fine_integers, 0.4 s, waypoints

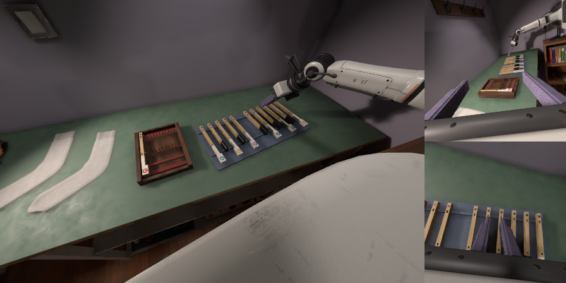R 531 -521 103, 56 -2 -83, -3 -100 0, 21. L 420 336 261, 30 -95 -12, -95 -28 -13, 128. Base. Head -27 50. Camera 139 -35 499, 57 -29 -77, -45 -89 0
53107,-52146,10288,29965,-484,9167,2107,42006,33615,26103,14791,-12466,14461,12800,0,0,0,-4714,8730

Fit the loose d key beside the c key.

51498,-66988,8647,29936,-163,9434,2107,42008,33604,26102,14794,-12470,14456,12800,2,-1,-1,-4697,8726
